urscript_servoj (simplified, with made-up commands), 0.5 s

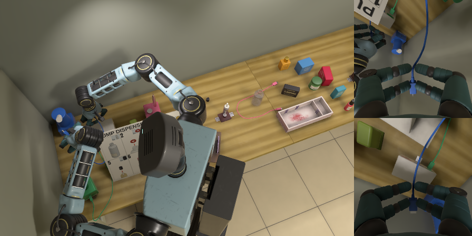R joints 84 39 -105 76 89 -69 -28, 555 -235 149, 4 -1 -100, 40 92 1, 3, tips 19 -10 109, 19 10 109, -19 13 111, -19 -13 111. L joints 71 10 -73 103 -149 94 160, 529 -57 337, 68 -10 -72, 15 99 0, 4, tips 19 10 109, 19 -10 109, -19 -11 109, -19 11 109. Torso joints 812. Base. Camera -75 272 1472, 18 -43 -89, -94 -33 -3
right: servoj([1.4735, 0.6736, -1.8361, 1.3209, 1.5457, -1.2103, -0.4898])
right: rq_move(248)
right: set_thumb([0.019, -0.010, 0.109])
right: set_index([0.019, 0.010, 0.109])
right: set_middle([-0.019, 0.013, 0.111])
right: set_ring([-0.019, -0.013, 0.111])
left: servoj([1.2336, 0.1818, -1.2730, 1.7935, -2.6058, 1.6424, 2.7988])
left: rq_move(247)
left: set_thumb([0.019, 0.010, 0.109])
left: set_index([0.019, -0.010, 0.109])
left: set_middle([-0.019, -0.011, 0.109])
left: set_ring([-0.019, 0.011, 0.109])
set_torso([0.812])
set_base([0.000, 0.000, 0.0000])

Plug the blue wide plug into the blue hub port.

right: servoj([1.3031, 0.5707, -1.8032, 1.2062, 1.6970, -1.1579, -0.1957])
right: set_middle([-0.019, -0.011, 0.085])
right: set_ring([-0.019, 0.011, 0.085])
left: servoj([1.2328, 0.1821, -1.2739, 1.7937, -2.6067, 1.6417, 2.7992])
left: set_thumb([0.019, 0.009, 0.109])
left: set_middle([-0.019, 0.011, 0.085])
left: set_ring([-0.019, -0.011, 0.085])
set_base([0.000, 0.000, 0.0005])
